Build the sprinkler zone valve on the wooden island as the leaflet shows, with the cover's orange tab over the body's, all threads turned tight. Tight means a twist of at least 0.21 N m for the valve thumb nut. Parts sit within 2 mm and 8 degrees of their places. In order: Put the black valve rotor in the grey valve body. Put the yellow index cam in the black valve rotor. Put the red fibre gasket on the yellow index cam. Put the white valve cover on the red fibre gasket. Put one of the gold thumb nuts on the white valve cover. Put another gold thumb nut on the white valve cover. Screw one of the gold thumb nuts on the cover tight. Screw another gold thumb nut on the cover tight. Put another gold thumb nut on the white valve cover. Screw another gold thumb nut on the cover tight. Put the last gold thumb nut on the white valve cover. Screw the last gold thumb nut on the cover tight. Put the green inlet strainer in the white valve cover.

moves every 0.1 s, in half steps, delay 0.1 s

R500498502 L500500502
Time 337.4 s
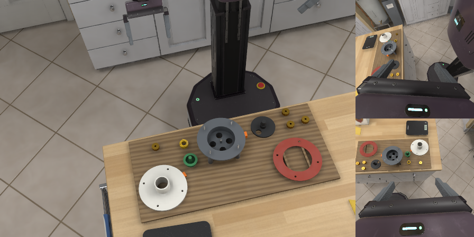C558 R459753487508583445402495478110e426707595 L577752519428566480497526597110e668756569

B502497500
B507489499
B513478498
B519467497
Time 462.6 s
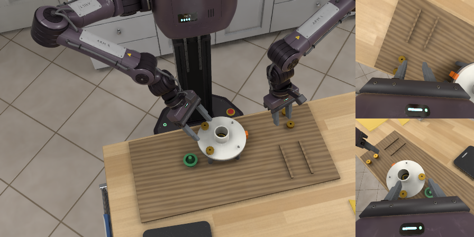C558 R498799429559574470454501411072e396707466 L567816446512597481417500445041e614726501

R513530504487432449500e451622513 L542528522521446519500
R517530506490436447500e491610491 L537542519517448520500
R525526508497446454500e522588472 L528548514512460516500e505518507
R532522510500464470500 L516542510507480509500e500520498
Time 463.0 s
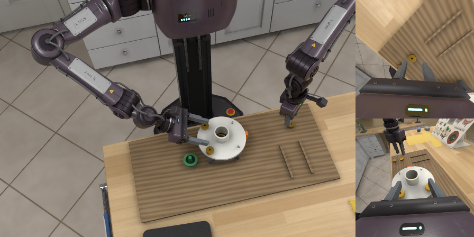C558 R502806430590544502502500400072e385731468 L575824450502600498445500416041e617729505

R538520511502482484500 L505526505
R540520512501494494500 L501512504
R538516511
R533514507
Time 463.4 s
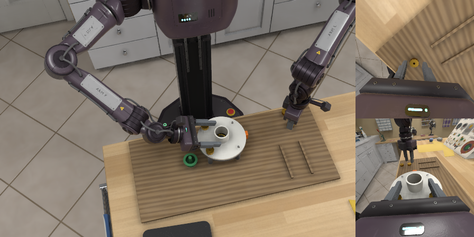C558 R511810432593534514515500401072e392741462 L577829451500600501449500414041e617731505

R523510505500500500460
R508504503500500500460
R500500502500500500460 L498498502
R498498502500502500460
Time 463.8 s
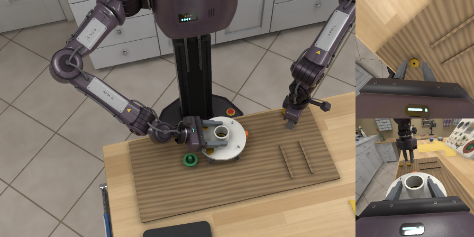C558 R515812432593534514515500401060e396743459 L577829451500600500449500414041e617732505

R498498502500502500460
R498498502500500500490
R498498502500500500490
R498498502500500500490
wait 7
L498498502
L496498503
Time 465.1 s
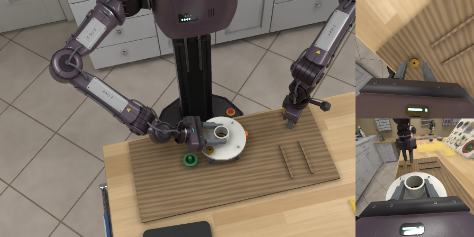C558 R515812432593534513514500401049e396743459 L577829451500600500449500414041e617731505

hold
L498498502
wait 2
L498504502
L497510505
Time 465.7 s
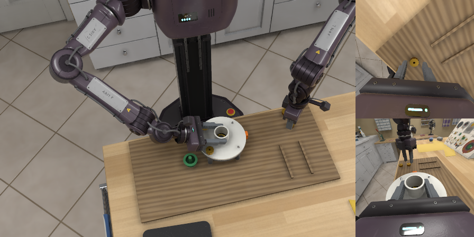C558 R515812432593534513514500401049e396743459 L576830451500600500449500414041e617732505

L495518507
L497522505
L498520502
L498514502
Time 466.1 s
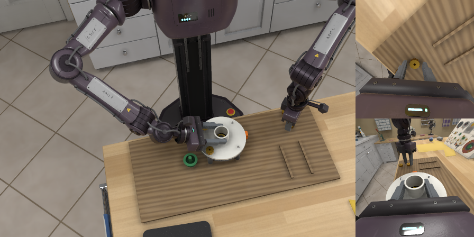C558 R515812432593534513514500401049e396743459 L576834451500600500449500414041e616734504

L498508502
hold
L498498502
L498498502498500498460
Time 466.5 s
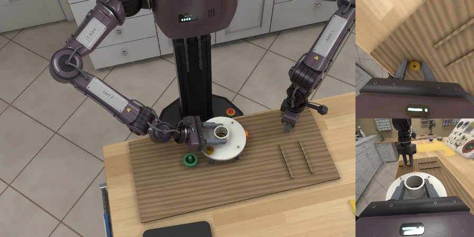C558 R515812432593534513514500401049e396743459 L576835451500600500449500414041e616734504

hold
L498498502500500500500
hold
hold
hold
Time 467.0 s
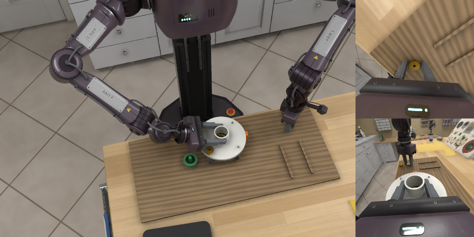C558 R515812432593534513514500401049e396743459 L576835451500600500449500414041e616734504

hold
hold
hold
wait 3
L500486502
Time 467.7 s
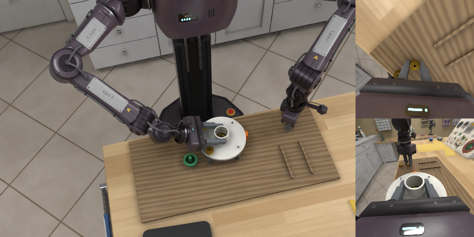C558 R515812432593534513514500401049e396743459 L576835451500600500449500414027e616734504

L496468501500496500500
L481448493500480500500
L465436483500460500500e484474474
L445444470500436500500e466464448
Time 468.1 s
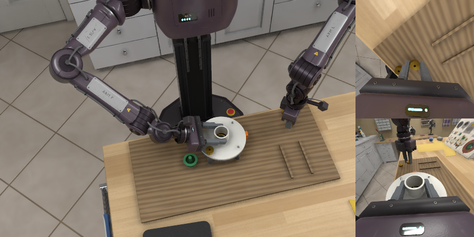C558 R515812432593534513514500401049e396743459 L574829450500600500455500411027e616732504

L432460461502416500500e452460432
L430470462502410500500e446464433
L434474465500408500500e449474445
L439476467498408500500e448472451
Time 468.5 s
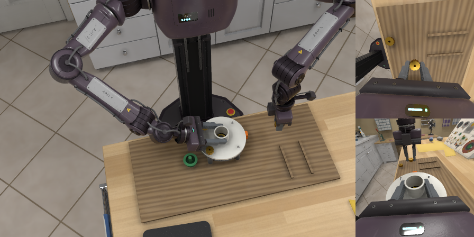C558 R515812432593534513514500401049e396743459 L559819441501600500521500402027e605723490

L441478468500408500500e451482455
L441478468500408502500e447484457
L440476466500408502500e446488459
L438474465500408500500e440486460
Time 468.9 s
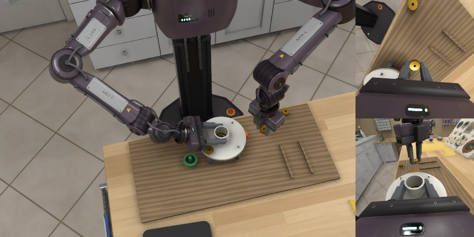C558 R515812432593534513514500401049e396743459 L547814434500600501574500433027e596719482

L434474465500410500500e436490461
L434474465500420500500e434490465
L441478468500434500500e435490471
L456482476498454500500e448494479
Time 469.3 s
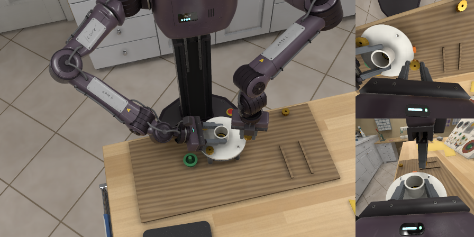C558 R515812432593534513514500401049e396743459 L531808425500600501600500500027e579715473

L472488486498474500500
L487492494500488500500
hold
hold
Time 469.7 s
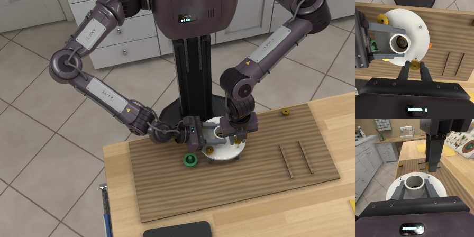C558 R515812432593534514514500401049e396743459 L525806421501600501598499518027e575715472

hold
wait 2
L503498504
hold
hold
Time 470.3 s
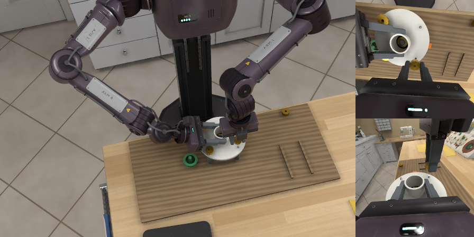C558 R515812432593534513514500401049e396743460 L526806421501600501598499518027e575715472

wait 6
L504508501
L504520501
L505528503
L507530503
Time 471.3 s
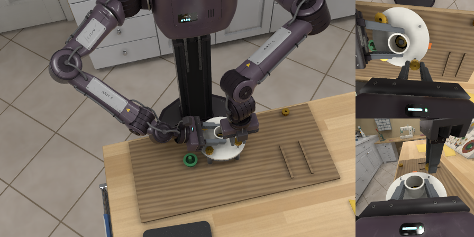C558 R515812432593534513514500401049e396743460 L526809421501600501598499518027e575716471

L506524501
L503518504
L501510504498500500500
L501508504
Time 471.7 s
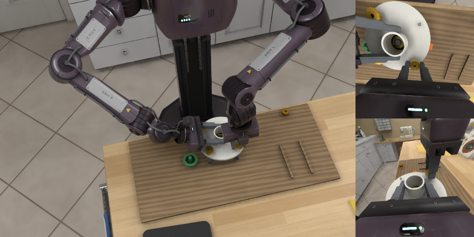C558 R515812432593534513514500401049e396743460 L527814421501600501598499518027e576719471

L501510504
hold
hold
L500506502
L500504502
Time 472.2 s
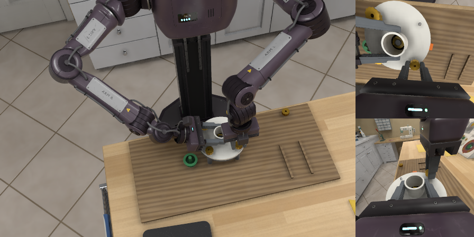C558 R515812432593534513514500401049e396743459 L527814421500600500598499518027e576720471

L502502502
hold
L503502504
L503502506
hold
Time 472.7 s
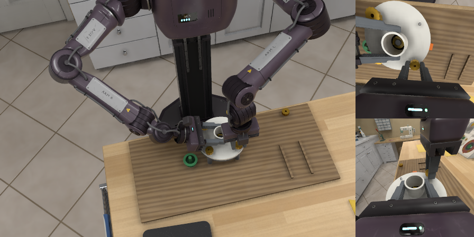C558 R515812432593534513514500401049e396743460 L527814421500600500598500518027e576720471

L501502506
hold
L499502508
L499502506
L499502504
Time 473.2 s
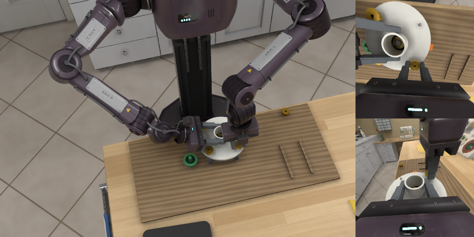C558 R515812432593534513514500401049e396743460 L526814421500600500598500518027e576720471

L500500502
hold
L502498502
L502498500
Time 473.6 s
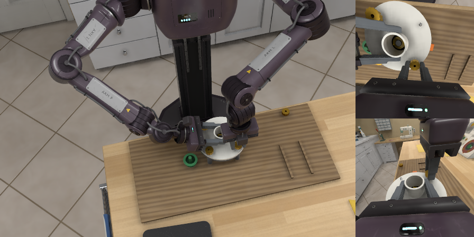C558 R515812432593534514514500401049e396743460 L526815421501600500598499518027e576720470

hold
L504498501
L505498503
L503498506
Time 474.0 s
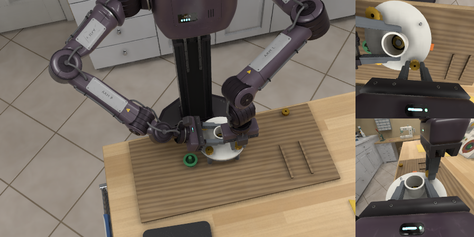C558 R515812432593534513514500401049e396743460 L526815421500600500598500518027e576720470

hold
hold
L503502504
L501504504
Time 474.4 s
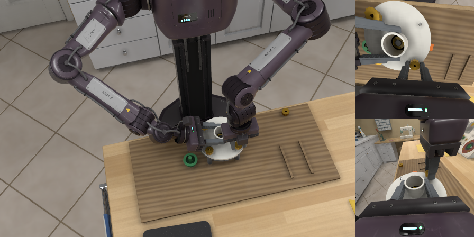C558 R515812432593534513514500401049e396743460 L527815421500600500598500518027e576720471

L503504504
hold
hold
L502500502500550500500e488486498
L500500502500600500500
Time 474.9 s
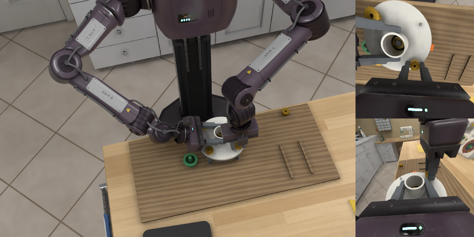C558 R515812432593534514514500401049e396743460 L526815421500600500599500513027e576720470

L501502504500614500500
L501502504500616500500e480474501
L501502504500618500500
L501502504500618500500e476470503
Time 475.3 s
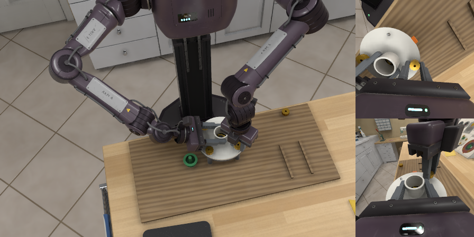C558 R515812432593534514514500401049e396743459 L526815421500600500565500424027e572712471

L501502504500616500500
L501502504498616500500e484484500
L501500504498616500500e492494499
L503500504500616500500e494498499
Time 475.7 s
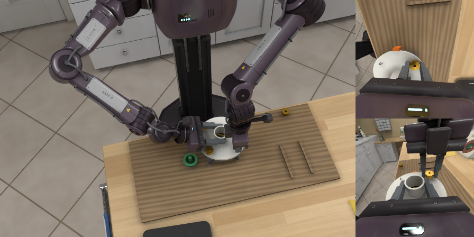C558 R515812432593534514514500401049e396743459 L526815421500600500492500400027e569708472

L503500504500616500500e496502499
L503500504498616500500e498504498
L503500504500616500500e496500499
L503500504500616500500e496500499
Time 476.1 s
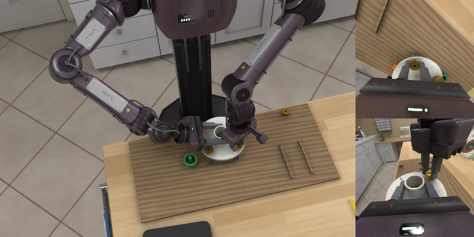C558 R515812432593534514514500401049e396743460 L526815422500600500417500444027e569707472

L503500504500616502500e498502498
L503500504500616500500e496500499
L503500504498616500500e496502499
L503500504500616502500e498504498
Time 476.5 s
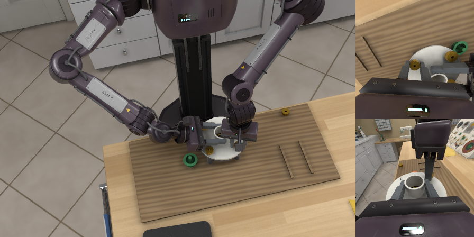C558 R515812432593534514514500401049e396743459 L527815422500600500405500530027e568706472

L503500504500616500500e497506496
L502500502500616500500e499508496
L502500502500616502500e497508496
L502500502500616500500e497506496
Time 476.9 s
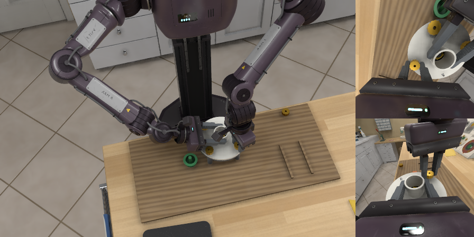C558 R515812432593534514514500401049e396743459 L527815421500600500464500593027e569706472

L502500502500616500500e493504497
L502500502500608500510
L503500504500566500506
L503500504500522500500
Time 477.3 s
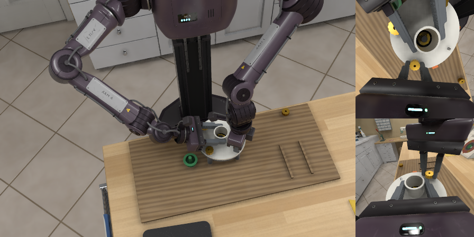C558 R515812432593534514514500401049e396743459 L527815421500600500546500589027e567705473

hold
L500498502
hold
hold
hold
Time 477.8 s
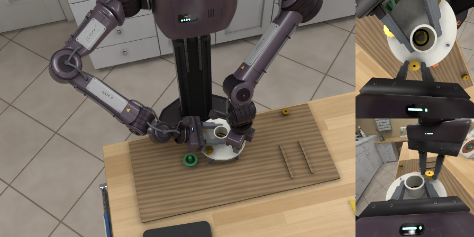C558 R515812432593534514514500401049e396743460 L527815421500600500547500588033e567705473

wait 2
L500498502500450500500e521534491
L500498502500400500500
L505500503500386500500
L503500504500386500500
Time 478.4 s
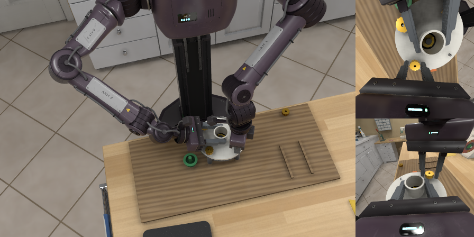C558 R515812432593534513514500401049e396743460 L527815421500600500500500600033e572712471

L501498504500384500500
L500498502500384500500
L500500502500384500500e503522495
L501500504500384500500
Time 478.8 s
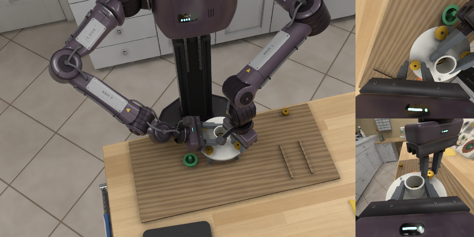C558 R515812432593534513514500401049e396743460 L527815421500600500422499562033e575718471

L501498504500384500500
L502498502500384500500e501522496
L503500504500384500500e493502497
L501498504500384500500e492498497
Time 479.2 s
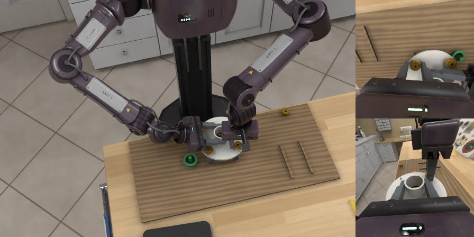C558 R515812432593534513514500401049e396743460 L527815421500600500403500477033e577721471

L501498504500386500500e492500497
L500498502500384500500e492498497
L500498502500384500500e493504497
L501498504500384500500e493502497
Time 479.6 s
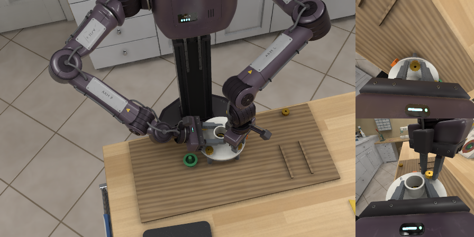C558 R515812432593534513514500401049e396743460 L526815421500600500457500410033e577721471

L501500504502384500500e495508497
L500498502500384502500e493502497
L501500504500384500500e496500499
L503498504500384500500e498504498
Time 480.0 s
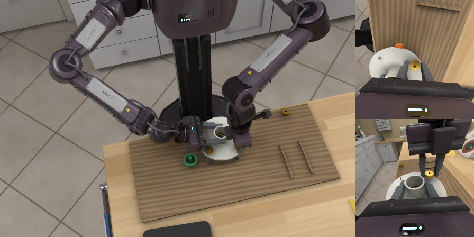C558 R515812432593534513514500401049e396743460 L526816421500600500533500406033e576721470

L503498504500384500500e498504498
L500498502500384500500e498506498
L500500502500386502500
L501500504500394502500e504524497
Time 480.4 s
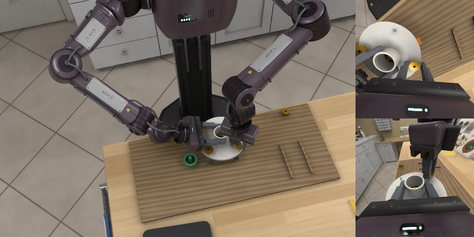C558 R515812432593534513514500401049e396743460 L526815421500600500595500467033e577722470

L503500504500434500500
L503498504500478500500
hold
L501498504500500500500
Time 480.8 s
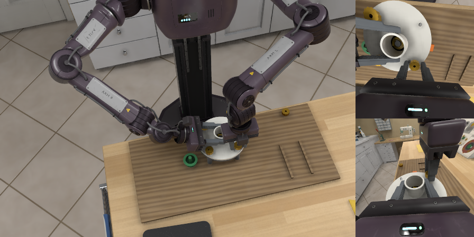C558 R515812432593534513514500401049e396743460 L526815421500600500598500518033e578725470

hold
L500498502500500500467
hold
hold
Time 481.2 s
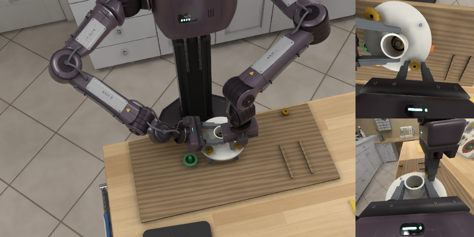C558 R515812432593534513514500401049e396743460 L526815422500600500598500518033e578725470

hold
hold
hold
L503500504500508500500
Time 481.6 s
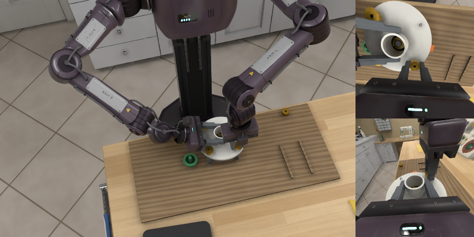C558 R515812432593534513514500401049e396743460 L526815422500600500598500518026e578725470

L503500504500550500500
L503500504500594500500
L503500504500612500500e488474500
L503500504498616500500
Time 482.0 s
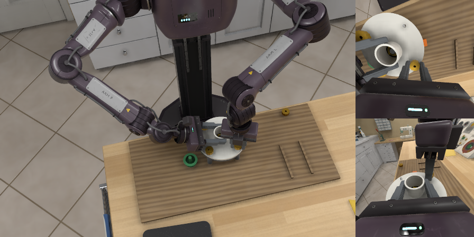C558 R515812432593534513514500401049e396743460 L526815421500600500595500470025e577723470

L501500504498616500500e484472500
L501500504500616500500
L501500504500616500500
L501500504498616500500e478472501
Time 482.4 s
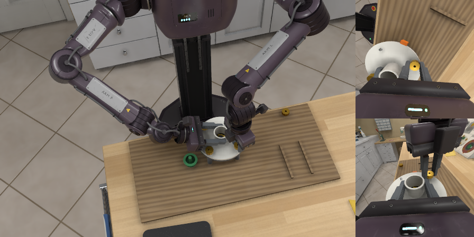C558 R515812432593534514514500401049e396743460 L526815421500600500536500407025e574716471

L501500504500616500500
L501500504500616500500
L501500504498616500500
L501500504500616500500e484486500
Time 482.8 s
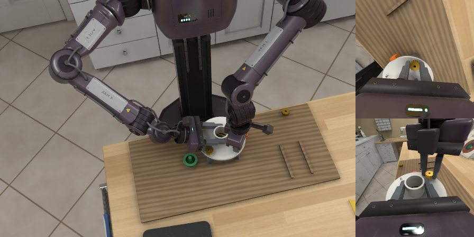C558 R515812432593534514514500401049e396743460 L526815421500600500450500414025e570709472

L501500504500616500500e494498499
L501500504500616502500e500506498
L501500504500616502500e500506498
L501500504498616500500e500504498
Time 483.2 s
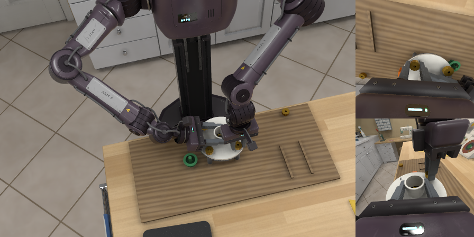C558 R515812432593534514515500401049e396743460 L526815421500600500401500485025e569707472

L501500504500616500500e495504497
L501500504500616502500e497506496
L501500504500616502500e502508498
L501500504500616500500e495504497
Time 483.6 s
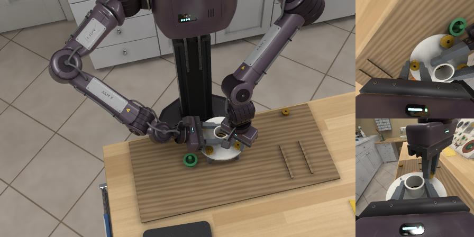C558 R515812432593534514515500401049e396743459 L526815421500600500435500576025e569707472

L503500504500616500500e494500499
L503500504500616500500e498504498
L503500504500616500500e499508496
L503502504500608500510
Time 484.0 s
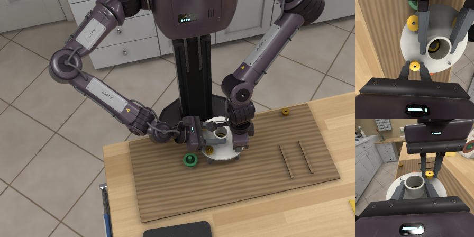C558 R515812432593534514515500401049e396743460 L526815421500600500508500600025e569707472

L503500504500566500508
L503500504500522500500
hold
hold
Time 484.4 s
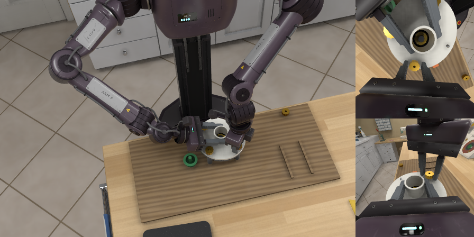C558 R515812432593534514515500401049e396743459 L526816422500600500547500588035e568705472

hold
hold
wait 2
L500500502500450500500e521540491
L500500502500400500500
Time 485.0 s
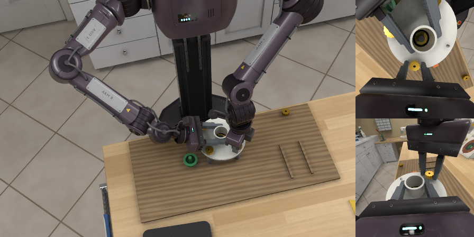C558 R514812432593534514514500401049e396743459 L526816422500600500533500595033e570709472

L505500503500384500500
L503498504500384500500
L500498502500384500500
L500498502500384500500e505524495
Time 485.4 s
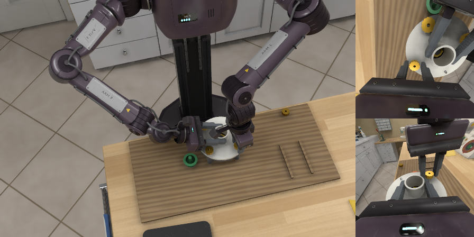C558 R514812432593534514514500401049e396743460 L526816422500600500456500590033e574715471

L501500504500386500500
L502498502500386500500
L502498502500384500500e504522497
L503500504500384500500e498504498
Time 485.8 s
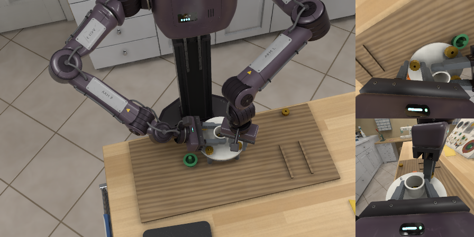C558 R514812432593534514514500401049e396743460 L526816421500600500402500522033e576721470

L501498504500384500500e498504498
L501498504500384500500e493502497
L500500502500384500500e493504497
L500498502500384500500e492498497
